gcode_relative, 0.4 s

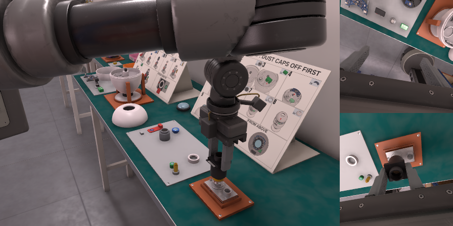R 473 -356 921, 1 1 -100, -20 -98 -1, 38. L 529 482 1053, 0 0 -100, 0 -100 0, 110. Camera 47 -710 1315, 56 70 -45, 78 -63 -2

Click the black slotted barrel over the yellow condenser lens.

T1 G91 G1 X0.2 Y-0.1 Z-17.9 A0.0 B0.0 C0.0 S28.5
T2 G91 G1 X0.0 Y0.1 Z0.0
